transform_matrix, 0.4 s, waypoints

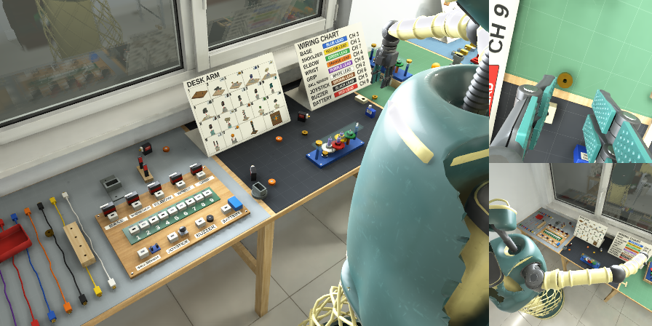R 937 -542 101, -1 0 -100, -95 -32 1, 42. Base. Camera -362 566 1017, 71 -25 -66, -33 -94 0
matrix: 0.317 -0.948 -0.014 0.937 -0.949 -0.317 0.004 -0.542 -0.008 0.012 -1.000 0.101; gripper: 0.042
base: 0.000 0.000 0.000

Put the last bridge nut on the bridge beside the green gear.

matrix: 0.378 -0.926 -0.007 0.942 -0.926 -0.378 -0.006 -0.546 0.003 0.009 -1.000 0.061
